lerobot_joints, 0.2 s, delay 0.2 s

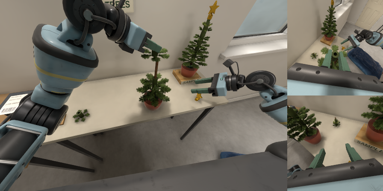R joints 41 64 -8 113 -86 55 -31, 524 -321 913, 53 63 -57, 77 -64 0, 66. L joints 98 5 -39 100 -117 82 4, 536 -95 1119, 31 -78 -54, -93 -37 0, 21. Torso joints 374. Base. Head -8 50. Camera 202 -11 1272, 64 -9 -77, -14 -99 0
{"right_j1.pos": 41.4, "right_j2.pos": 64.5, "right_j3.pos": -7.5, "right_j4.pos": 112.9, "right_j5.pos": -86.1, "right_j6.pos": 54.9, "right_j7.pos": -30.5, "right_grip.pos": 60, "left_j1.pos": 98.0, "left_j2.pos": 5.0, "left_j3.pos": -38.8, "left_j4.pos": 99.7, "left_j5.pos": -116.9, "left_j6.pos": 82.1, "left_j7.pos": 4.3, "left_grip.pos": 19, "t1.pos": 374.5, "forward.pos": 0.0, "left.pos": 0.0, "turn_left.pos": 0.0, "pan.pos": -7.9, "tilt.pos": 50.0}

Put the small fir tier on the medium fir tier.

{"right_j1.pos": 41.3, "right_j2.pos": 64.5, "right_j3.pos": -7.5, "right_j4.pos": 112.9, "right_j5.pos": -86.1, "right_j6.pos": 54.8, "right_j7.pos": -30.6, "right_grip.pos": 60, "left_j1.pos": 97.2, "left_j2.pos": 4.5, "left_j3.pos": -40.0, "left_j4.pos": 101.9, "left_j5.pos": -118.2, "left_j6.pos": 82.0, "left_j7.pos": 6.4, "left_grip.pos": 16, "t1.pos": 374.5, "forward.pos": 0.1, "left.pos": 0.0, "turn_left.pos": 0.0, "pan.pos": -7.9, "tilt.pos": 50.0}
